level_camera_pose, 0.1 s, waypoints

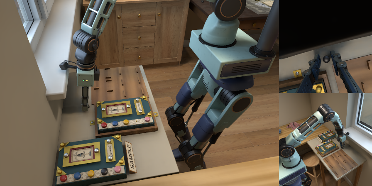R -229 611 655, -17 98 -3, -18 0 98, 31. Base. Camera 632, 0 65 76, 100 0 0
R443653414483598497482500598031 B500500500

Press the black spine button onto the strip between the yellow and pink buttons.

R443653414483598497481500598000
